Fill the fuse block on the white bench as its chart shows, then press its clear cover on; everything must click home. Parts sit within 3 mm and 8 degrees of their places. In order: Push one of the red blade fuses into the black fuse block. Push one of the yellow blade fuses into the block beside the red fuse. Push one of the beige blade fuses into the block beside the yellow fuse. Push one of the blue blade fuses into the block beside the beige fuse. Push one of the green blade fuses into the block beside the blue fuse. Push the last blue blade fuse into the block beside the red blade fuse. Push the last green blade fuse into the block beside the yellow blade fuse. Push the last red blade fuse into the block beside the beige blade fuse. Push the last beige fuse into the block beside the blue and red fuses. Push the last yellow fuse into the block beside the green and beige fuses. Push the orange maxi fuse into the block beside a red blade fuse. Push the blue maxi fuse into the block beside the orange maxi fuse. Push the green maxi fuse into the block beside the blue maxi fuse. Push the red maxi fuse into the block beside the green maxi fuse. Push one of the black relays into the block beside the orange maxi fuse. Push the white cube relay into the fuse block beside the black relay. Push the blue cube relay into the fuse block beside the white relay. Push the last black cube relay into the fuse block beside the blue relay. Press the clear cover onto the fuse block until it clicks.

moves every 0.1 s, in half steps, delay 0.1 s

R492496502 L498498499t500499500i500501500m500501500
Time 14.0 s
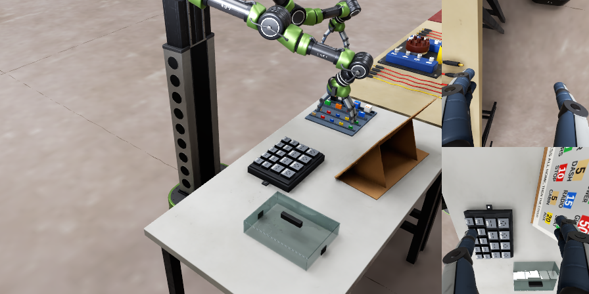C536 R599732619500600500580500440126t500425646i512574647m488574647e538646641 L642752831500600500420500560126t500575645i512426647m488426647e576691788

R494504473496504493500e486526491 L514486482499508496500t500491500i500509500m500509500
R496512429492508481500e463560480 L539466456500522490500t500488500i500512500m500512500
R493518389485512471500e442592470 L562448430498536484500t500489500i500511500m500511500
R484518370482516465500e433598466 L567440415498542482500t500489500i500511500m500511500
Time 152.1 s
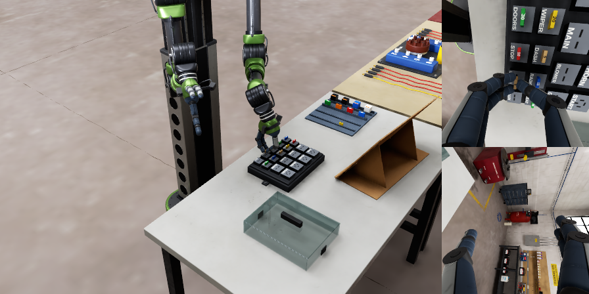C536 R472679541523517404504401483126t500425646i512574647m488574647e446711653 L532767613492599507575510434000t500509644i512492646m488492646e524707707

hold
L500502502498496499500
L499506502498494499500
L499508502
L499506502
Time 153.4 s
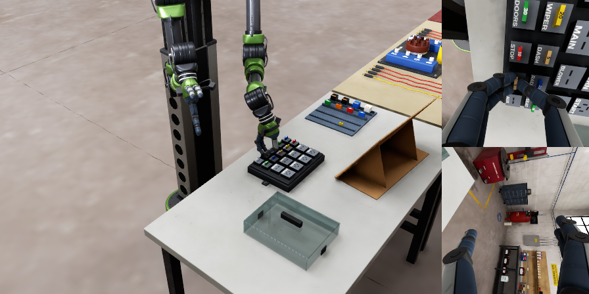C536 R472679541523517404504401483126t500425646i512574647m488574647e446711653 L532770613493600505576509436000t500509644i512493646m488493646e524707707

hold
L499512506
hold
Lt500493497i500507497m500507497
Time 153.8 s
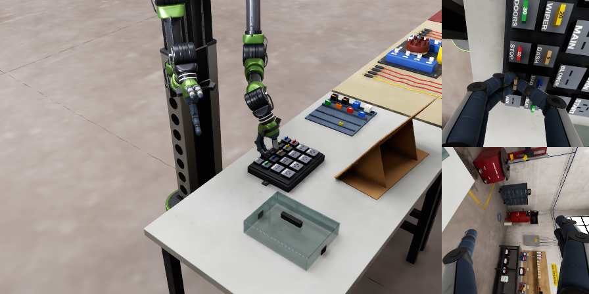C536 R472679541523517404504401483126t500425646i512574647m488574647e446711653 L532771613493600505576509436000t500509644i512492646m488492646e524707707

L501508504500500500500t500498499i500502499m500503499
L501504504t500501500i500499500m500499500
L500500502t500502500i500498500m500498500
L500498502t500503500i500498500m500498500
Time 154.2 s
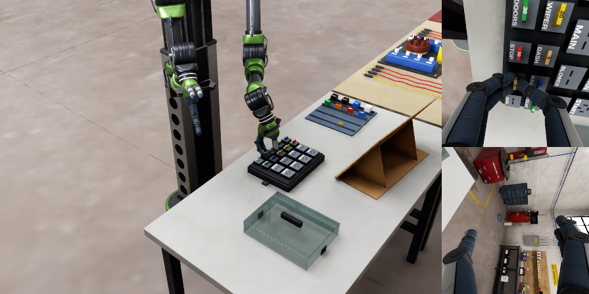C536 R472679541523517404504401483126t500425646i512574647m488574647e446711653 L532771612493600505576509436001t500509643i512491646m488491646e524707707

L500496502
L501494504
L501492504
Lt500499501
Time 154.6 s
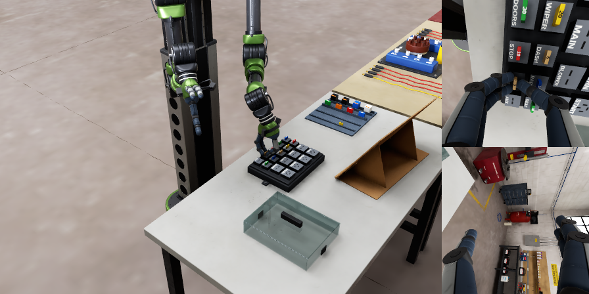C536 R472679541523517404504401483126t500425646i512574647m488574647e446711653 L532770612493600505576509436005t500512643i512489646m488489646e524707707

L499496502t500499500
Lt500499500
Li500499500m500499500
L500498502t500502501i500498500m500498500
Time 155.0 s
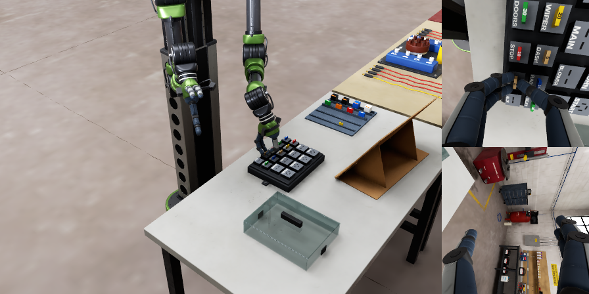C536 R472679541523517404504401483126t500425646i512574647m488574647e446711653 L532770612493600505576509436005t500511644i512489646m488489646e524707707

Lt500503501m500497500
L500496502t500503501i500498500
L501490504500502502500t500502501i500498501
L501482504502506501500
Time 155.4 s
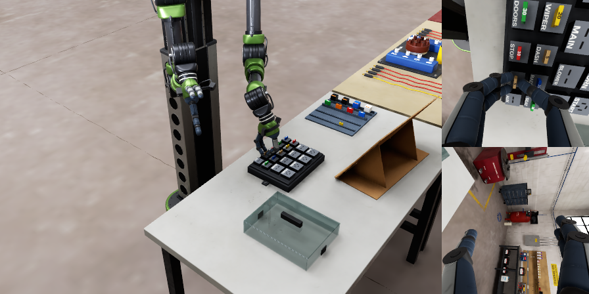C536 R472679541523517404504401483126t500425646i512574647m488574647e446711653 L532770612493600505576509436010t500514645i512487646m488487646e524707707

L501482504
Lt500501500
L500494502
L501498504500500502500
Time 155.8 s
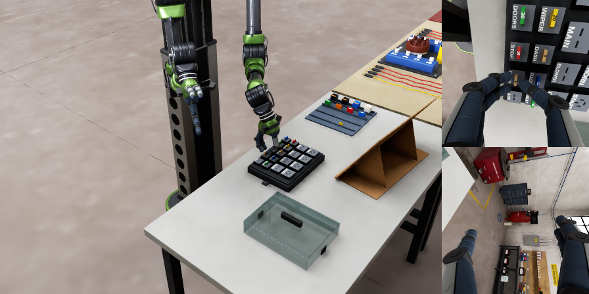C536 R472679541523517404504401483126t500425646i512574647m488574647e446711653 L532767613493600507575510434011t500515645i512486647m488486646e524707707

hold
hold
hold
L500498502t500492499i500508497m500507498
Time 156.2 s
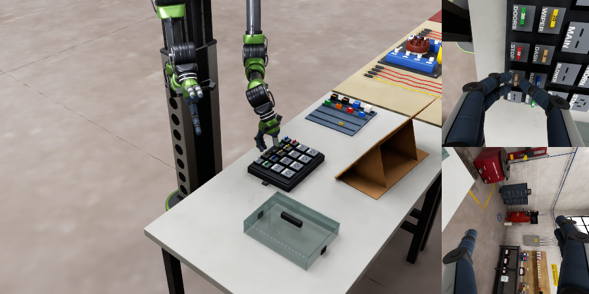C536 R472679541523517404504401483126t500425646i512574647m488574647e446711653 L532767613492599507575511434012t500515645i512486647m488486646e525707707

hold
Lt500492499i500508497m500507498
Lt500495499i500506498m500507498
hold
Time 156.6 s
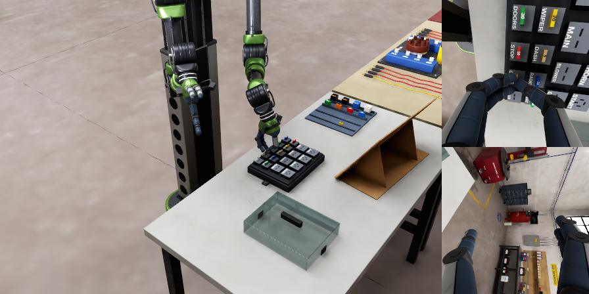C536 R472679541523517404504401483126t500425646i512574647m488574647e446711653 L532767613492599507575511434000t500507644i512494644m488493644e525707707

hold
hold
Li500502500
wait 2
L501502504
L499504504500500498500
L499508504
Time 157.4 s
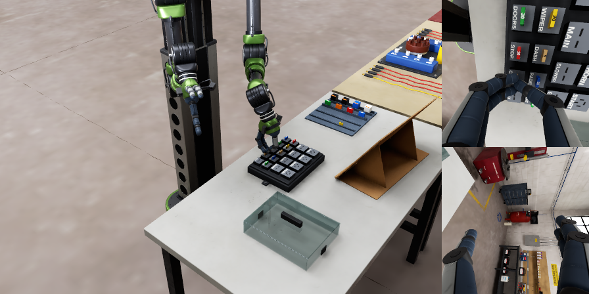C536 R472679541523517404504401483126t500425646i512574647m488574647e446711653 L532767613492599507575511434000t500506644i512496644m488496643e525707707

L499510504
L499516504i500502498
L499522504t500497499i500503499m500503500
L499522506t500495498m500503500
